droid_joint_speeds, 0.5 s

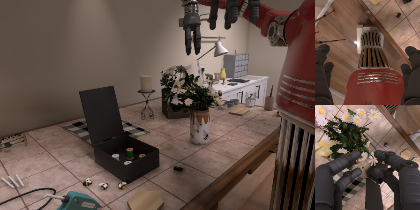R joints 3 111 15 119 -54 91 125, 333 -381 432, -4 16 -99, 5 99 16, 22, tips 18 -19 146, 18 19 147, -18 19 147, -18 -19 147. L joints 122 27 -80 113 -55 100 1, 325 59 500, 0 0 -100, 0 -100 0, 126, tips 18 74 147, 18 -74 147, -18 -74 147, -18 74 147. Torso joints 505. Camera 479 543 448, 1 -97 -26, -100 0 -2

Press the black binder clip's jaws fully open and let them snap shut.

[0.41, -0.31, -0.42, -0.03, 0.14, 0.09, -0.12, 0.83, 0.000, 0.000, 0.000, 0.000, 0.000, 0.000, 0.000, 0.000, 0.000, 0.000, 0.000, 0.000, 0.00, 0.00, 0.00, 0.00, 0.00, 0.00, 0.00, 0.00, 0.000, 0.000, 0.000, 0.000, 0.000, 0.000, 0.000, 0.000, 0.000, 0.000, 0.000, 0.000, 0.002]
